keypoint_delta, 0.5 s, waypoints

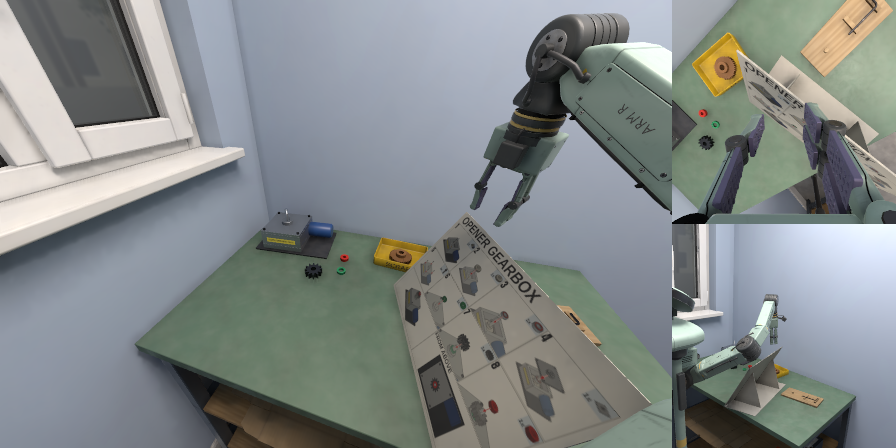R 303 203 403, 2 99 17, 57 13 -81, 43. Base. Camera 537, 0 51 86, 100 0 0

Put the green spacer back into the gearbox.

R500500500 B531597500
